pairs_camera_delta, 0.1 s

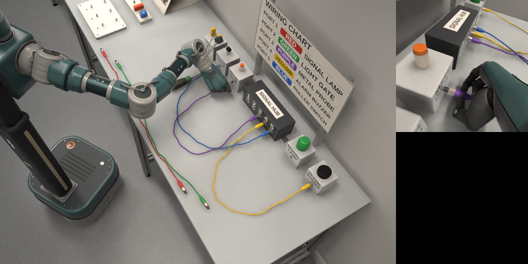R 114 -185 1602, 36 30 88, 48 75 -45, 3, tips 19 33 107, 18 57 108, 6 45 62, -10 43 56, -22 42 51. Base. Camera 1300, 0 -52 -86

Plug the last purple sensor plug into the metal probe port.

position x=+3 y=-3 z=+1 rotation rx=+0.0 ry=+0.0 rz=+0.0 grip=-3 thumb thumb_x=+1 thumb_y=+7 thumb_z=-3 index index_x=+1 index_y=-8 index_z=-4 middle middle_x=+0 middle_y=-1 middle_z=+1 ring ring_x=+0 ring_y=+0 ring_z=+0 little little_x=+1 little_y=-1 little_z=+1 | base forward=+0 left=+0 turn_left=+0.0
